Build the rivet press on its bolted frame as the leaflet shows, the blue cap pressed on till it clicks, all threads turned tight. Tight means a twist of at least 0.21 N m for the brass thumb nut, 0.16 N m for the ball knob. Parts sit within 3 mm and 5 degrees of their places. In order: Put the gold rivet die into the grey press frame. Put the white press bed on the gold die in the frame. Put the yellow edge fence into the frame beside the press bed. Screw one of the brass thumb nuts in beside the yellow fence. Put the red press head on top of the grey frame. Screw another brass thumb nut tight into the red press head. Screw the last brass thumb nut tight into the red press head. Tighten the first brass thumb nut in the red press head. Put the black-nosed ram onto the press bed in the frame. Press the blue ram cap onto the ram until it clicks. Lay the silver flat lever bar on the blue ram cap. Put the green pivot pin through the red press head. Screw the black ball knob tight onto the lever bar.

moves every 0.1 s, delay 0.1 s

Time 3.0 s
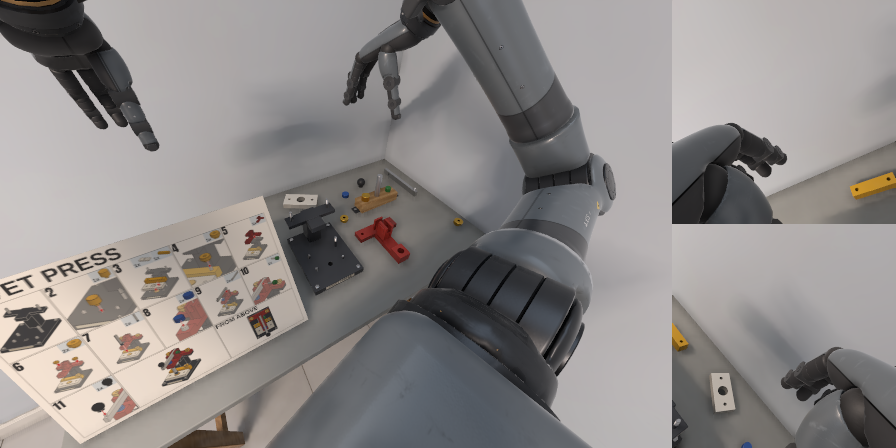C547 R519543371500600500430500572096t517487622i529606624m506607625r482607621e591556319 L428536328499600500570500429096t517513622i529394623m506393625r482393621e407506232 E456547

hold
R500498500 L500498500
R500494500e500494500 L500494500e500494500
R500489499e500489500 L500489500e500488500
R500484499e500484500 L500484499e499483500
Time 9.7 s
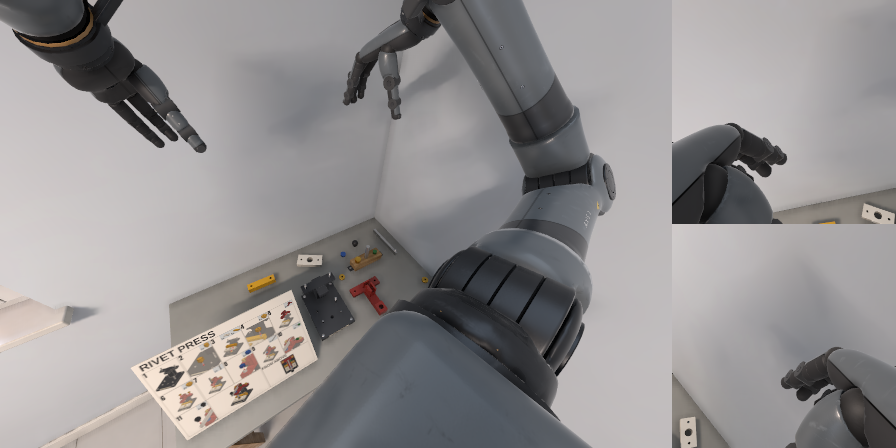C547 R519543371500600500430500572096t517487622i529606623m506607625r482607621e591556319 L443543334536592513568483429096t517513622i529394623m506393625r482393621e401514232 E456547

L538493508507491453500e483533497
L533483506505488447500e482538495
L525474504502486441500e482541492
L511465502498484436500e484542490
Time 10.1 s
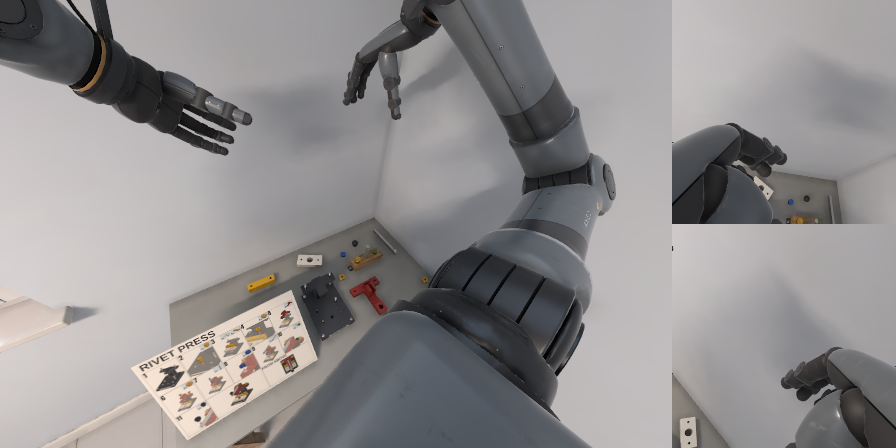C547 R519544371500600500430500572096t517487622i529606624m506607625r482607621e591556319 L461539338583548530554448434096t517513622i529394623m506393625r482393621e394528231 E456547

L494459501494483432500e486545488
L475458501491482428500e487548484
L454463501489482425500e490551481
L434473499487483422500e493551478
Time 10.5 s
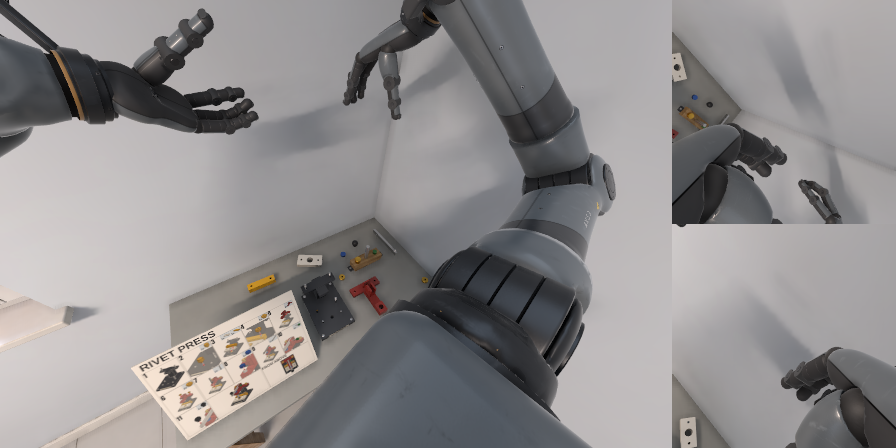C547 R519544371500600500430500572096t517487622i529606624m506607625r482607621e591556319 L460519340577464553496415447096t517513622i529394623m506393625r482393621e388546226 E456547

L418488496486485420500e496550474
L407507493485485418500
L403527488486485419500
L404545481488485419500e507547468
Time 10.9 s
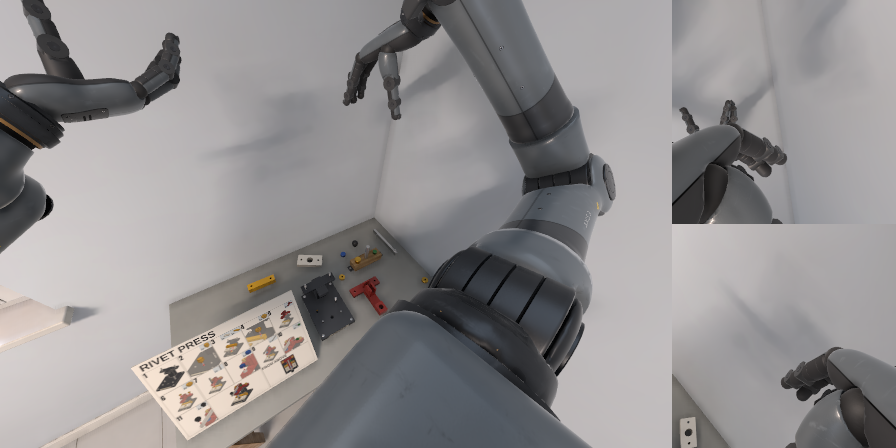C547 R519544371500600500430500572096t517487622i529606623m506607625r482607621e591556319 L424512339490434575424456452096t517513622i529394623m506393625r482393621e386566215 E456547

L411561475490484422500e510543466
L421575468492483424500e512539465
L434584462494481427500e514535465
L449587457494478433500e516530466
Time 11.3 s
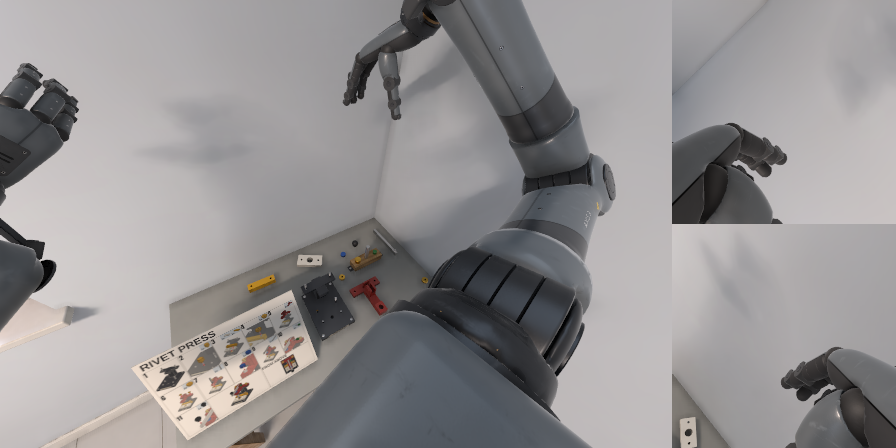C547 R519544371500600500430500572096t517487622i529606624m506607625r482607621e591556319 L383540329429502570436540434096t517513622i529394623m506393625r482393621e389584200 E456547

L462587452494476438500e517524467
L471586450493475445500e516519468
L477582450491474454500e513513472
L483576451488475461500e511509477
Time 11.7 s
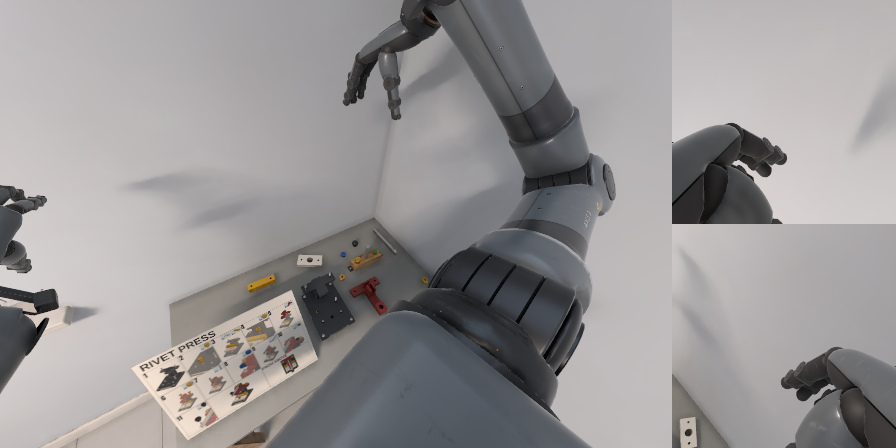C547 R519544371500600500430500572096t517487622i529606624m506607625r482607621e591556319 L366579308444571544513559421096t517513622i529394623m506393625r482393621e396595185 E456547

L489568452488477467500e509506480
L495559454488478472500e508504482
L500548458489481477500e507502485
L503537465490484482500e506501488
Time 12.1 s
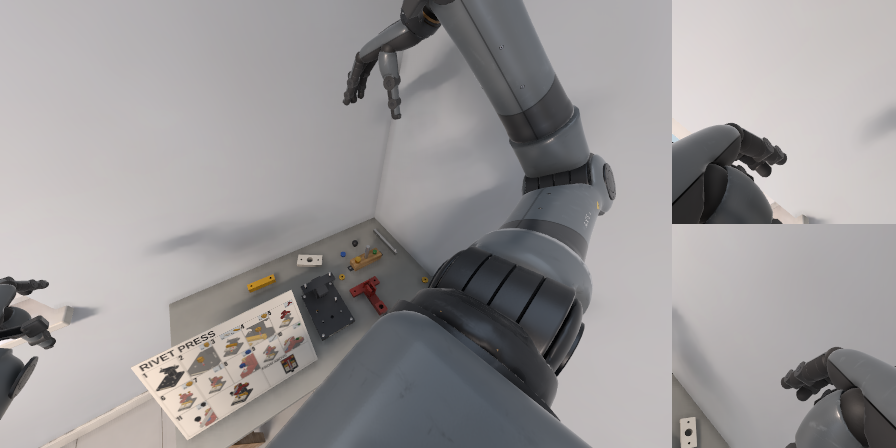C547 R519543371500600500430500572096t517487622i529606624m506607625r482607621e591556319 L362610286477596516564527428096t517513622i529394623m506393625r482393621e401598176 E456547

L504528471492487486500e504501491
L504520479494491490500
L503512487496495494500
L501505494
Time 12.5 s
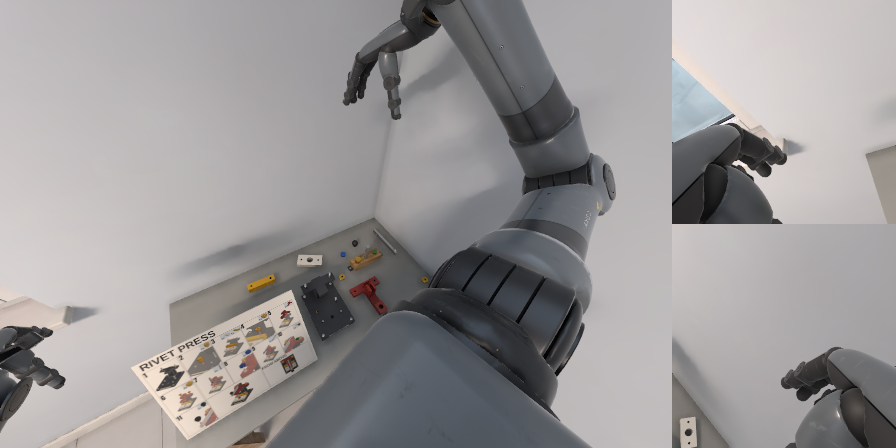C547 R519543371500600500430500572096t517487622i529606624m506607625r482607621e591556319 L364623273498600502580503440096t517513622i529394623m506393625r482393621e403599171 E456547

L500501499499499499500
L500500500
L500500500
hold
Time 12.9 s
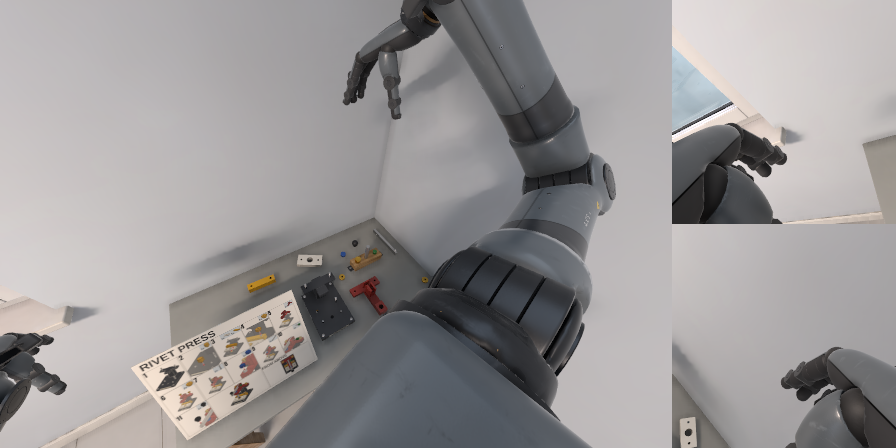C547 R519543371500600500430500572096t517487622i529606624m506607625r482607621e591556319 L365624271500600500582500442096t517513622i529394623m506393625r482393621e403599171 E456547

R500502500 L500502500
R500507500e500506500 L500507500e500506500
R500513500e500514500 L500513500e499513500
R500519500e500520500 L500520500e500519500
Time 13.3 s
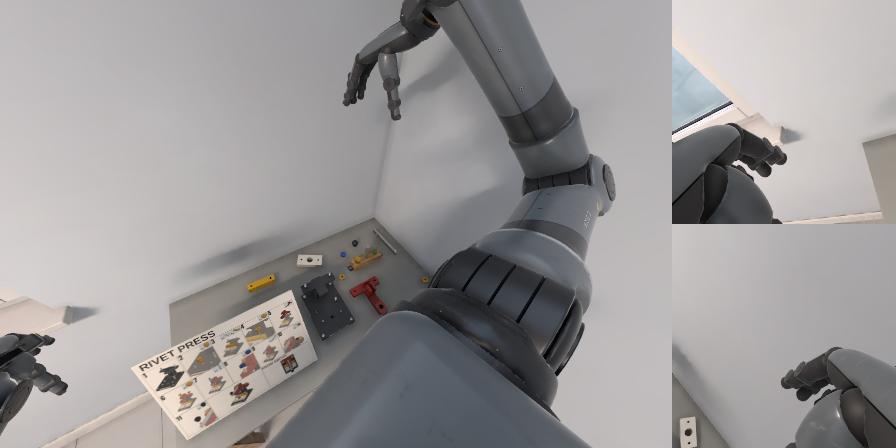C547 R519544371500600500430500572096t517487622i529606623m506607625r482607621e591557319 L365625271500600500582500442096t517513622i529394623m506393625r482393621e404599171 E456547

R500524500e501523499 L500524500e501521499
R500525500e501523499 L500524500e501522499
R500523500e500523500 L500523500e500522500
R500522500e500522500 L500522500e500522500
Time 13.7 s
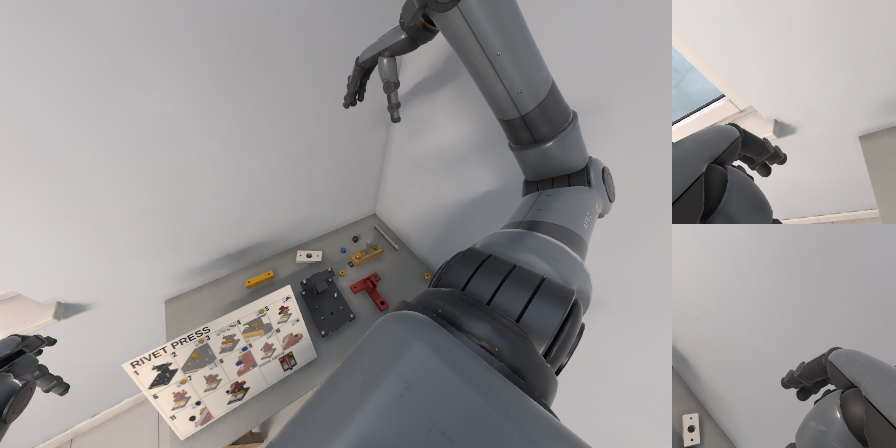C547 R519545370500600500430500572096t517487622i529606623m506607625r482607621e591557318 L365626271500600500582500442096t517513622i529394623m506393625r482393621e404599170 E456547

R500521500e500522500 L500522500e500522500
R500520500e500521500 L500520500e500521500
R500519500e500520500 L500519500e500520500
R500520500e500520500 L500520500e500520500
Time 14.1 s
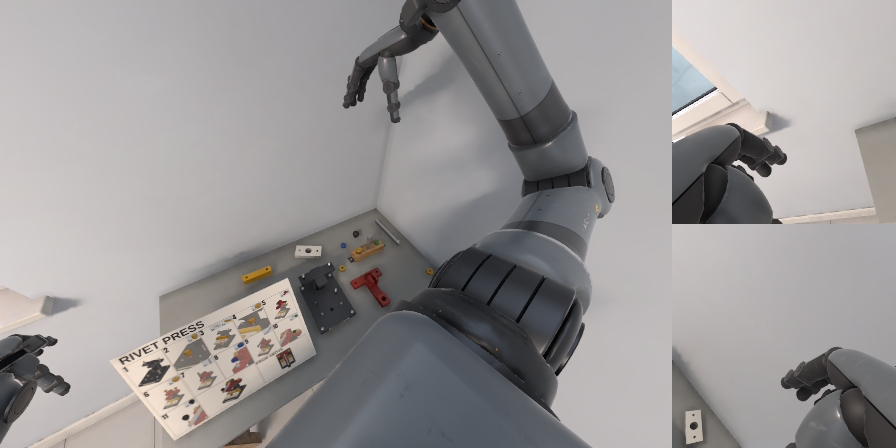C547 R519545371500600500430500572096t517487622i529606623m506607625r482607621e591558318 L365626271500600500582500442096t517513622i529394623m506393625r482393621e404599170 E456547

R500521500e500521500 L500520500e500521500
R500520500e500520500 L500520500e500521500
R500520500e500520500 L500520500e500521500
R500517499e499518501 L500517500e499520500
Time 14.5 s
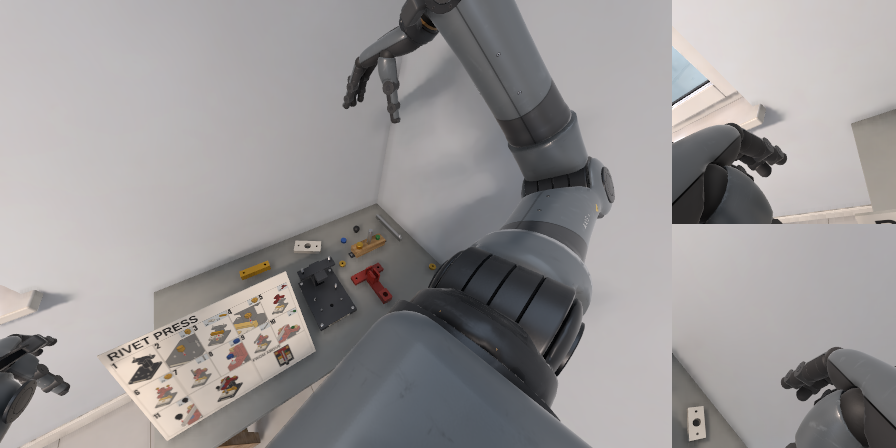C547 R519545371500600500430500572096t517487622i529606623m506607625r482607621e591557318 L364626271500600500582500442096t517513622i529394623m506393625r482393621e404599171 E456547

R500511499e499514502 L500511500e498516500
R500504500 L500504500e499508500
L500501499
hold
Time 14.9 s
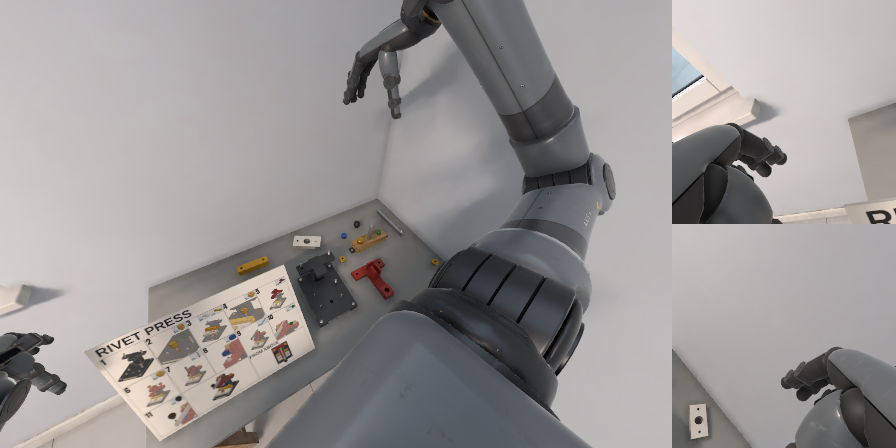C547 R519543371500600500430500572096t517487622i529606623m506607625r482607621e591556319 L365624271500600500582500442096t517513622i529394623m506393625r482393621e403599171 E456547

hold
hold
R500508501
R501516503500499500500t500502501i500498501m500497500r500497500
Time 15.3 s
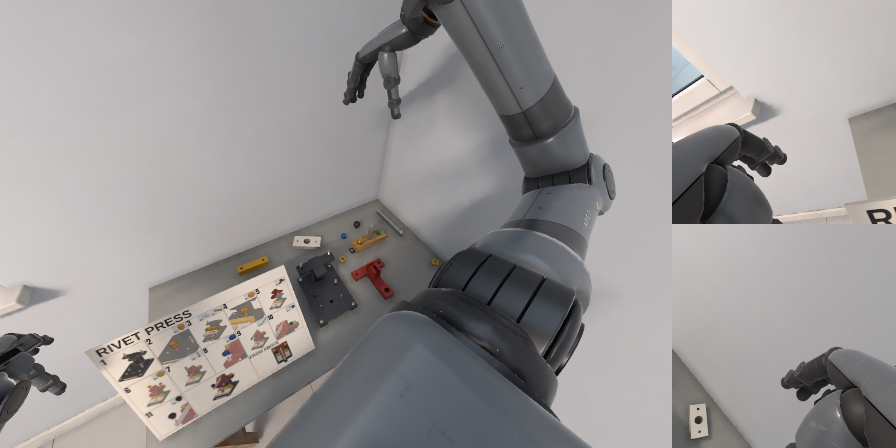C547 R519543371500600500430500572096t517487622i529606623m506607625r482607621e591556319 L364624271500600500582500442096t517513622i529394623m506393625r482393621e403599171 E456547

R501524505500498500500t500508502i499492501m500492500r501492500
R502530506500497500500t500511501i499489501m500488500r501488500
R502538507500497500500t500510501i499489500m500488500r501489500
R502544509500496500500t500512500i499489500m500488500r501488500
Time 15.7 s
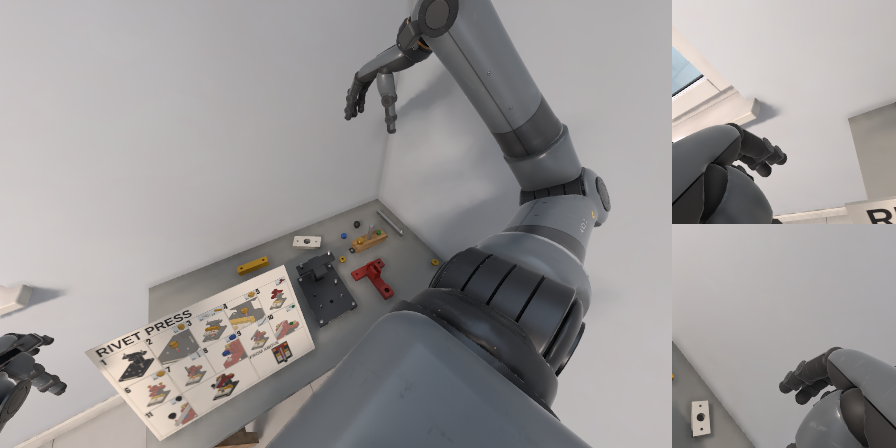C547 R519553372500600500428500570088t517494624i528598625m506600625r483599621e592563317 L364625271500600500582500442096t517513622i529394623m506393625r482393621e403599171 E456547

R503548510500495500500t500512500i499488500m500488500r501488500e507523484
R503551510500494500500t500512500i499488500m500488500r501488500e507521483
R503551509500494500500t500512500i499489500m500488500r501489500e505520484
R503551509500494500500t500504500i500498500m500499500r500495500e503518486
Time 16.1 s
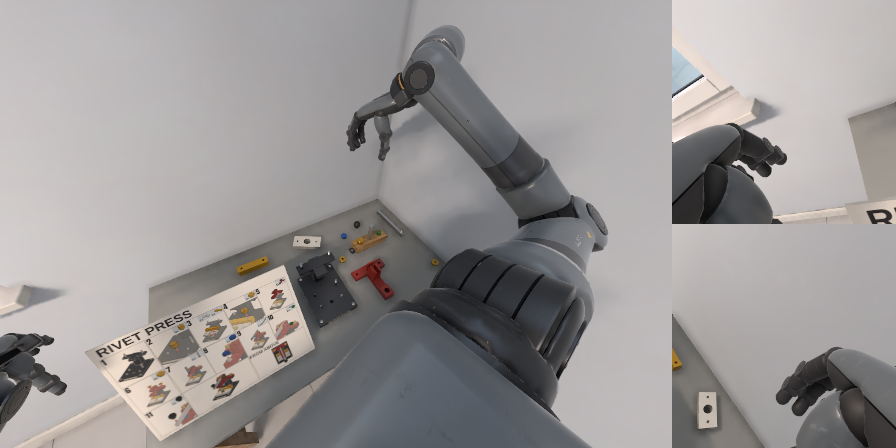C547 R520574376500600500423500564060t517508624i527584625m506585625r484584621e595572311 L364625271500600500582500442096t517513622i529394623m506393625r482393621e403599171 E456547

R502550510500494500500t501516498i499492499m500496499r500496500
R502550510501493500500t500501500i500498500m500498500
R503550510501493500500t500505500i500496500
R503550509500493500500t499496500i500501500
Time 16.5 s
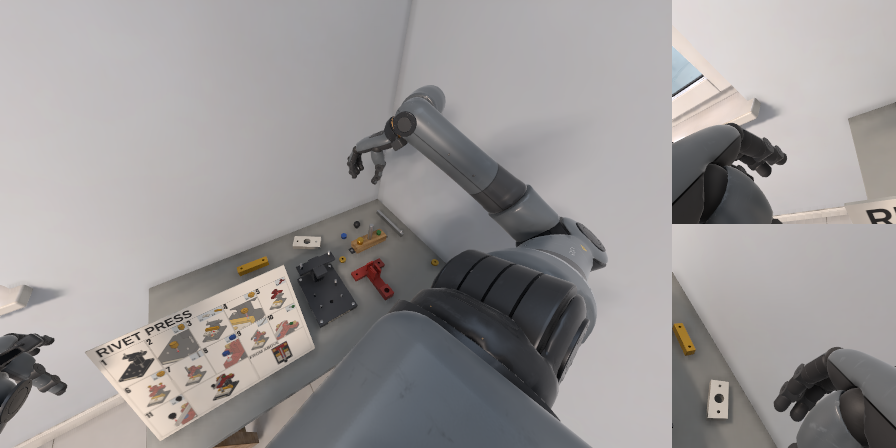C547 R522596380501600500417501556041t518520623i526576624m506579624r485578621e595580305 L364625271500600500582500442096t517513622i529394623m506393625r482393621e403599171 E456547

R503550509500493500500i500501500
R503550510500493501500t500498500
R503550510500493501500
R502550510501493500500
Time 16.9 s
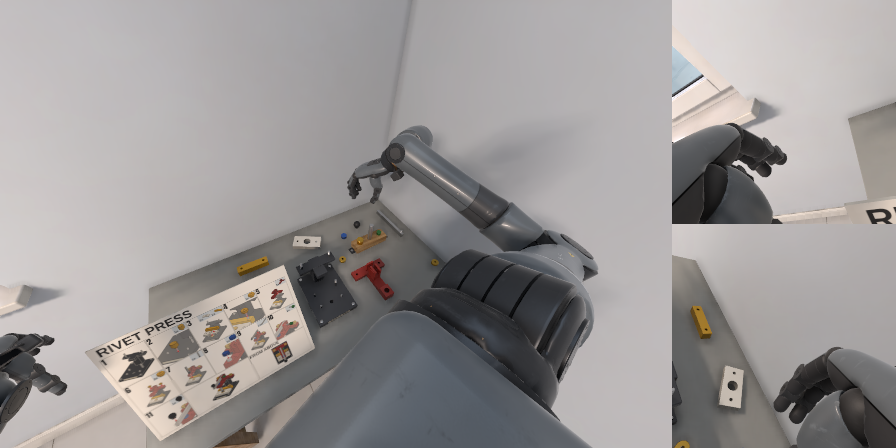C547 R523618384500600500412500547044t517517623i526577624m506577625r485577621e594585304 L364625271500600500582500442096t517513622i529394623m506393625r482393621e403599171 E456547

R503551509501493500500
R503550509500493500500
R503549510500494500500e488510507
R503549510501495500500
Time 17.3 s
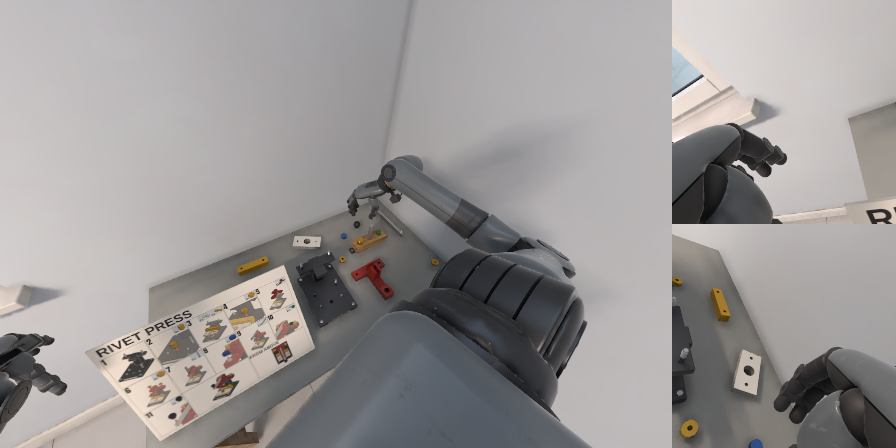C547 R524640388500600500407500537044t517517623i526577625m506577625r485577621e590591305 L364625271500600500582500442096t517513622i529394623m506393625r482393621e403599171 E456547

R503548509501495500500
R503546509500496500500
R502539508500497500500
R501532506501497500500
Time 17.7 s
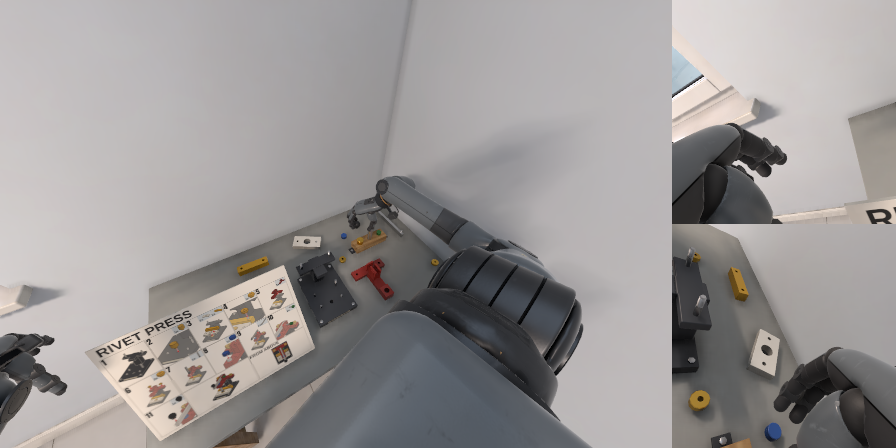C547 R526664393500600499404500529044t517517623i526577625m506577625r485577621e580598310 L364625271500600500582500442096t517513622i529394623m506393625r482393621e403599171 E456547

R502525504
R502518503
R501509502500500500500
hold
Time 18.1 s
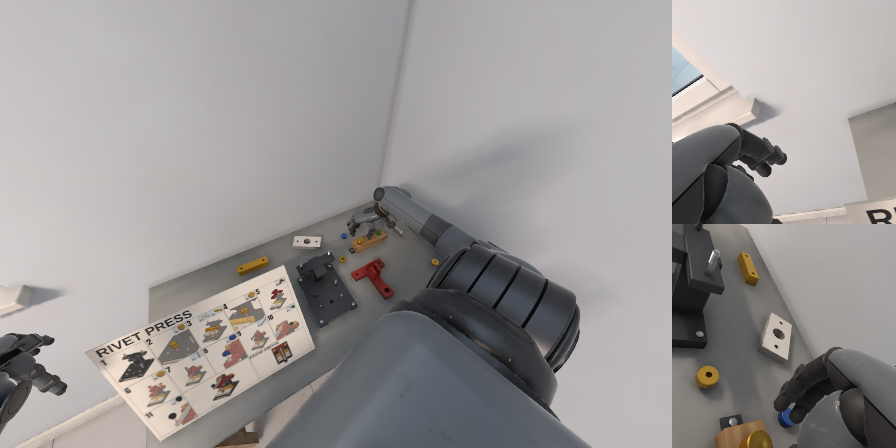C547 R526673394500600500404500527044t517517623i526577625m506577625r485577621e576600311 L364625271500600500582500442096t517513622i529394623m506393625r482393621e404599170 E456547

R500500500
L500500500
R500501499
R501505498
R501509496
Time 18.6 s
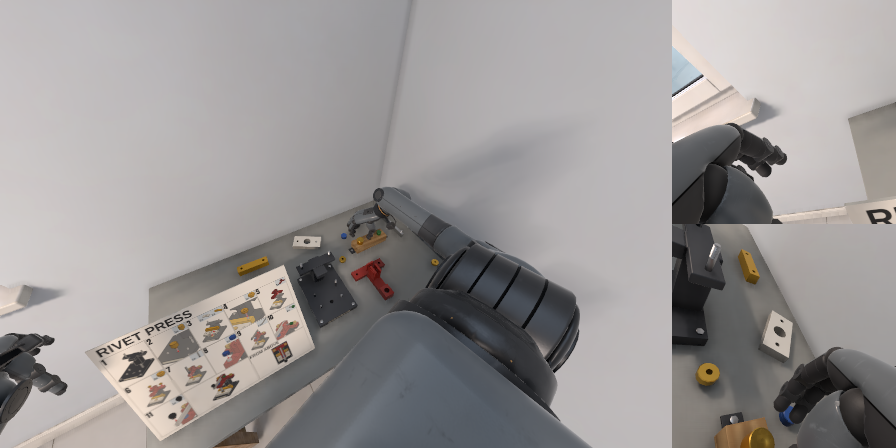C547 R526674394500600500404500527044t517517623i526577625m506577625r485577621e576600311 L364625271500600500582500442096t517513622i529394623m506393625r482393621e403599171 E456547

R501511497500499499500
R501512498
R500510499
R500507500t500503500i500497500m500497500r500497500
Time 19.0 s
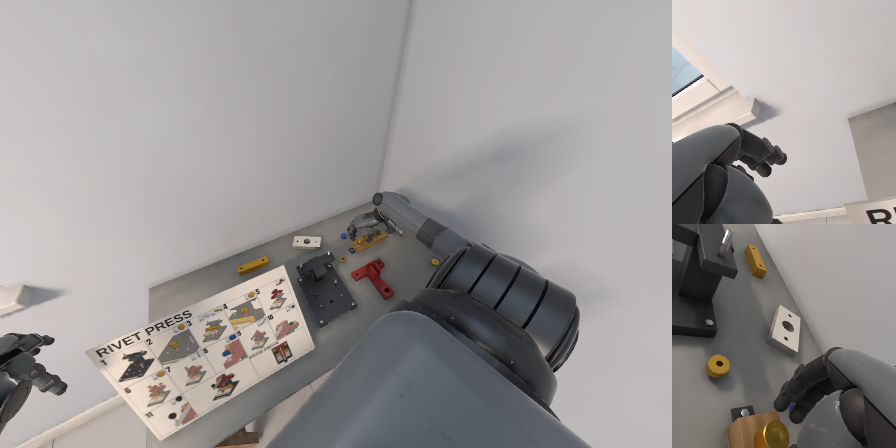C547 R527679393501600500404501526044t517517623i526577625m506577625r485577621e575602311 L364625271500600500582500442096t517513622i529394623m506393625r482393621e403599171 E456547

R500505501t500504500i500498500m500499500r500496500
R500504500t501516498i499492499m500495499
Rt500501500i500499500m500499500
Rt501512498i499492499m500495499
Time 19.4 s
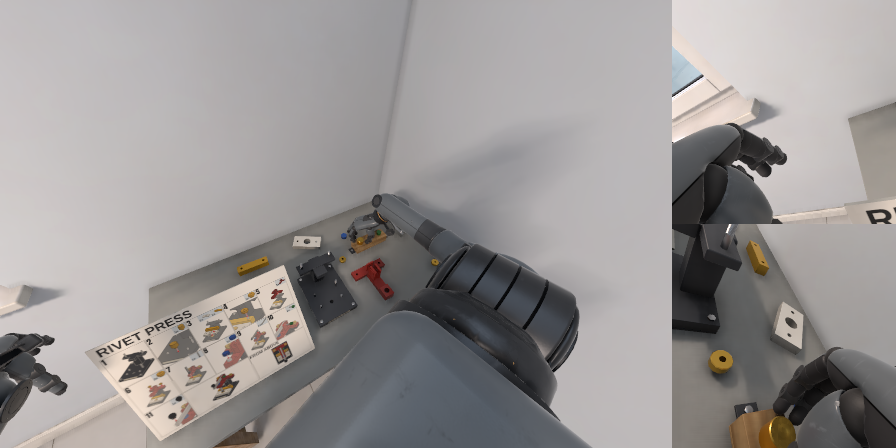C547 R527681393501600500403501526032t517525623i526572624m506574624r485574621e573602311 L364625271500600500582500442096t517513622i529394623m506393625r482393621e403599171 E456547

Rt499497501i500500501m500499501r500497500
Rt499501500i499494500m500493500r500495500
Rt499495501m500496501r500495500
Ri500495500m500495500r500495500
